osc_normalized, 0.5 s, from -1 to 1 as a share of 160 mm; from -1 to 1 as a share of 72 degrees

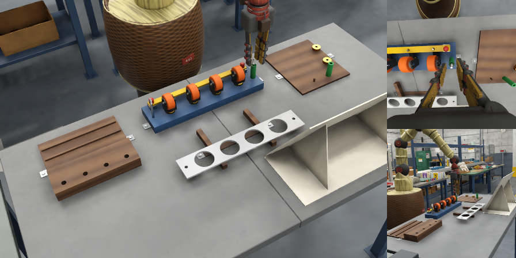R 510 26 111, 0 -1 -100, 25 97 -1, 28. Camera 1237 -832 992, -53 43 -73, 67 74 -5

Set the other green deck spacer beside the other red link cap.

[0.204, 0.260, 0.149, 0.000, 0.000, 0.000, 0.57]
